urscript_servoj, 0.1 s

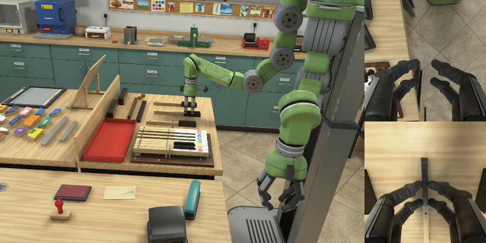R joints 8 -3 31 80 128 138 31, 480 -252 34, 0 0 -100, 1 100 0, 8, tips 19 -12 147, 18 12 147, -18 12 147, -18 -12 147. L joints 65 -11 77 49 66 -154 -5, 264 585 172, 0 0 -100, -100 10 0, 18, tips 19 17 147, 18 -17 146, -18 -17 146, -18 17 146. Torso joints 761. Base. Camera 519 1176 677, 0 -90 -45, -100 -2 6
servoj([0.1369, -0.0539, 0.5388, 1.3960, 2.2289, 2.4031, 0.5357]) # right
rq_move(239) # right
set_thumb([0.019, -0.012, 0.147]) # right
set_index([0.018, 0.012, 0.147]) # right
set_middle([-0.018, 0.012, 0.147]) # right
set_ring([-0.018, -0.012, 0.147]) # right
servoj([1.1292, -0.1931, 1.3480, 0.8556, 1.1440, -2.6938, -0.0817]) # left
rq_move(218) # left
set_thumb([0.019, 0.017, 0.147]) # left
set_index([0.018, -0.017, 0.146]) # left
set_middle([-0.018, -0.017, 0.146]) # left
set_ring([-0.018, 0.017, 0.146]) # left
set_torso([0.761])
set_base([0.000, 0.000, 0.0000])

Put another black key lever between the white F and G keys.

rq_move(255) # right
set_thumb([0.019, -0.010, 0.146]) # right
set_index([0.018, 0.011, 0.146]) # right
set_middle([-0.018, 0.009, 0.145]) # right
set_ring([-0.018, -0.010, 0.146]) # right
set_thumb([0.019, 0.018, 0.146]) # left
set_index([0.018, -0.018, 0.146]) # left
set_ring([-0.018, 0.018, 0.146]) # left
set_base([0.000, 0.000, 0.0004])
